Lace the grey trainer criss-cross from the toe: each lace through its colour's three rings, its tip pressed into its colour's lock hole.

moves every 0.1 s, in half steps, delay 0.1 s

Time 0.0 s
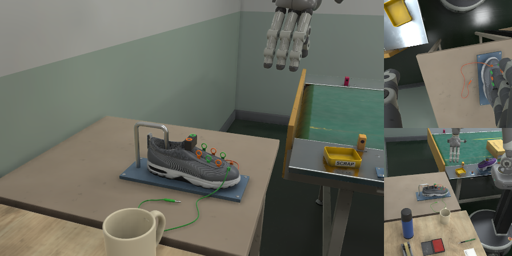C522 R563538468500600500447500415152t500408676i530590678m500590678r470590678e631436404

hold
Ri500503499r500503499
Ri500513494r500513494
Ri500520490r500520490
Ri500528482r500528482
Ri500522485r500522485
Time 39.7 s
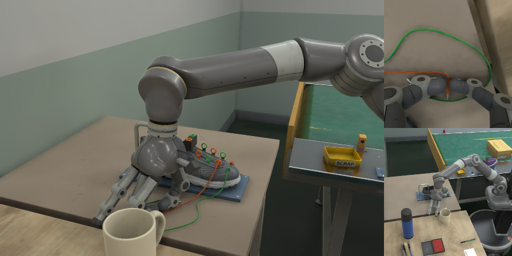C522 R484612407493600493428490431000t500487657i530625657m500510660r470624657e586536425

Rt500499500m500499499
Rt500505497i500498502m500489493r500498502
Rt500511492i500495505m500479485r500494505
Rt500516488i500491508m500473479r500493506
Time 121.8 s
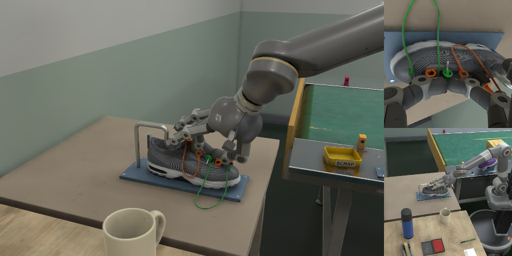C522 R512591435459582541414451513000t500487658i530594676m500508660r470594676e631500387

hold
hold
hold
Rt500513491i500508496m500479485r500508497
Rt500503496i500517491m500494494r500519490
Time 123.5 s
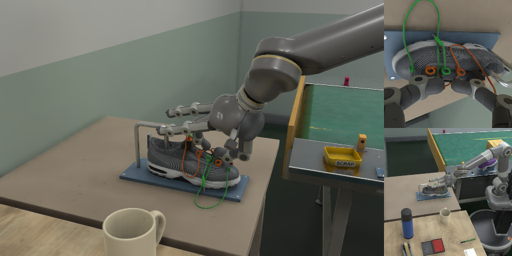C522 R512588433464581547412454512009t500483658i530622659m500515660r470624657e630501386

R496496481526510484500
R493502480530512484500
R492508479532514483500
R494514477533514482500
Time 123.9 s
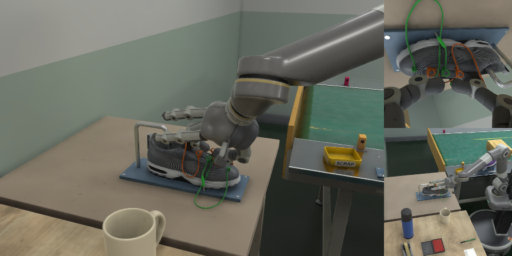C522 R512587429478573565408462511009t500483658i530622659m500515660r470624657e620503385

R493518480530512484500
R495520482527510486500
R497522485524508488500
R496518488519506492500
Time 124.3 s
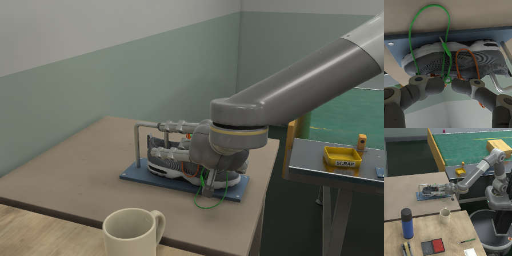C522 R511591425490560580406469512009t500483658i530622659m500515660r470624657e606508382

R498510494
hold
hold
hold
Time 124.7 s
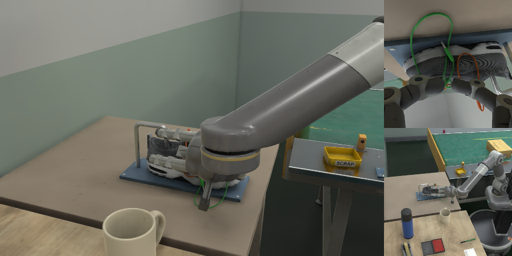C522 R511592425492556582405470512009t500483658i530622659m500515660r470624657e604510381

hold
hold
hold
hold
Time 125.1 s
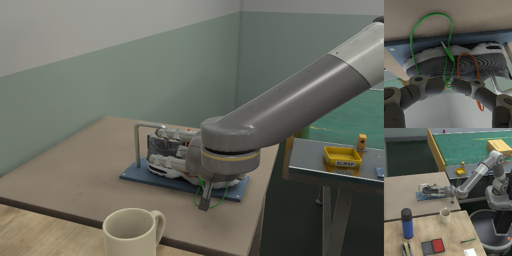C522 R511592425492556582405470512009t500483658i530622659m500515660r470624657e604510381

hold
hold
hold
hold
